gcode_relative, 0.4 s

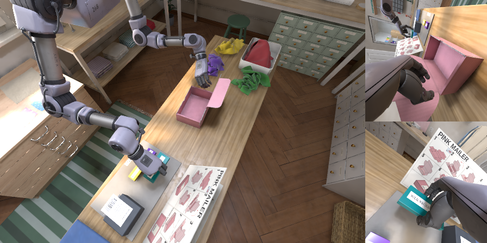R 454 -461 932, 1 0 -100, 98 -20 1, 50, tips 15 15 124, 24 80 125, 5 80 125, -12 42 56, -28 40 51. L 525 83 937, 62 -8 -78, 11 99 -2, 30, tips 15 -24 124, 23 -70 125, 5 -69 125, -13 -70 122, -33 -70 110. Base. Camera 643 -594 1669, -19 46 -87, 94 35 -2

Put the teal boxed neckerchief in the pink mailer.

T1 G91 G1 X0.6 Y-0.3 Z0.3 A0.0 B0.0 C0.0 S34.9
T2 G91 G1 X0.0 Y0.0 Z0.0 A0.0 B0.0 C0.0 S30.6
M100 (base) -4.1 2.5 0.5
